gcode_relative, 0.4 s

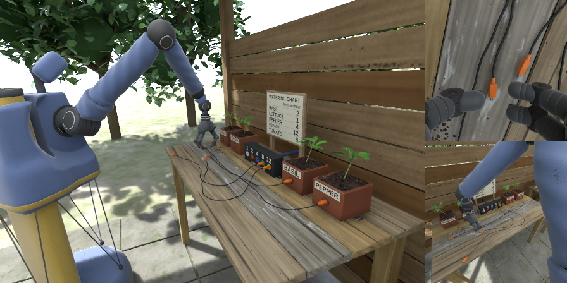R 584 -633 63, -1 0 -100, -87 49 1, 26, tips 0 -25 159, 15 23 160, -15 23 160. Base. Camera -627 -1304 524, 85 44 -29, 44 -89 -7

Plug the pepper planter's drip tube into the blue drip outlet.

G91 G1 X-1.0 Y-5.5 Z-30.4 A0.0 B0.1 C-0.4 S25.6
